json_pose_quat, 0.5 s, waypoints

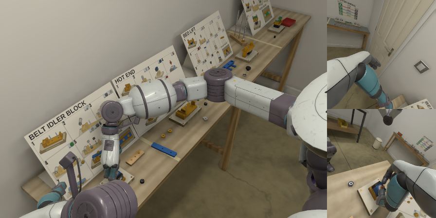R 759 -32 65, 1 1 -100, -31 95 0, 8, tips 24 38 133, 26 79 136, 9 54 93. L 697 343 425, 66 -44 -61, -42 -89 19, 119, tips 21 14 152, 30 -130 154, 6 -130 154. Base. Camera 294 543 1017, 31 -69 -65, -91 -41 0
{"right": {"position": [0.759, -0.032, 0.065], "rotation": [0.004, -0.155, 0.988, 0.002], "gripper": 0.008, "thumb": [0.024, 0.038, 0.133], "index": [0.026, 0.079, 0.136], "middle": [0.009, 0.054, 0.093]}, "left": {"position": [0.697, 0.343, 0.425], "rotation": [0.177, 0.885, -0.154, 0.402], "gripper": 0.119, "thumb": [0.021, 0.014, 0.152], "index": [0.030, -0.130, 0.154], "middle": [0.006, -0.130, 0.154]}, "base": [0.000, 0.000, 0.000]}

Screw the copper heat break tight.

{"right": {"position": [0.756, -0.030, 0.064], "rotation": [0.000, -0.637, 0.771, -0.002], "gripper": 0.001, "thumb": [0.024, 0.043, 0.133], "index": [0.027, 0.073, 0.136]}, "left": {"position": [0.697, 0.343, 0.424], "rotation": [0.178, 0.885, -0.154, 0.402]}}
